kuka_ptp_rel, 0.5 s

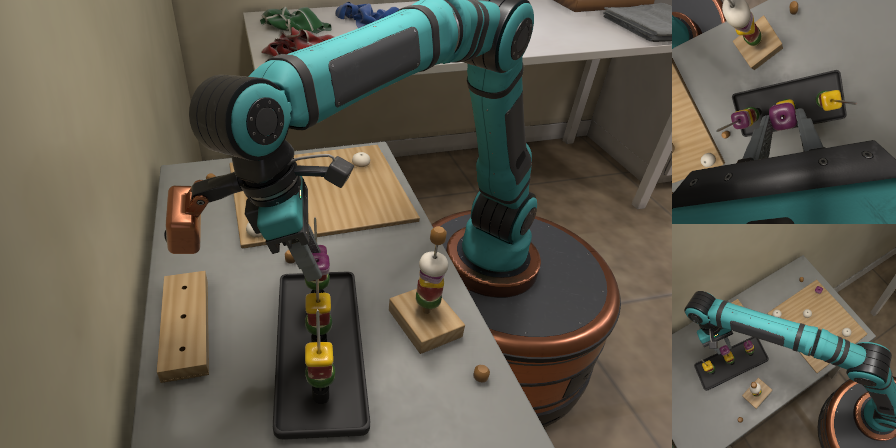R joints -53 21 68 13 103 46, 480 636 188, -31 -5 -95, -15 99 0, 33. Camera 397 1142 660, 8 -78 -63, -100 -9 0

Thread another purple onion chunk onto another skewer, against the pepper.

PTP_REL {A1 0.00, A2 -0.14, A3 5.71, A4 -0.19, A5 -5.44, A6 -1.22}
GRIP(27.6)
